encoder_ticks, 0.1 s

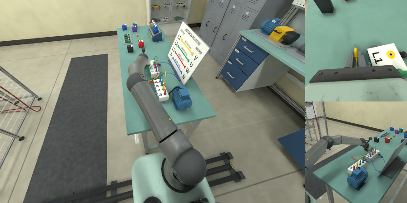R joints -23 75 -51 53 68 27 160, 891 14 16, 70 -11 -71, -15 -99 0, 12. Torso joints 450. Camera 5 134 653, 58 -13 -80, -22 -98 0
1791,2906,1473,2647,2818,2350,3863,12,450

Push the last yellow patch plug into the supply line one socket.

1790,2902,1470,2649,2816,2353,3864,6,450
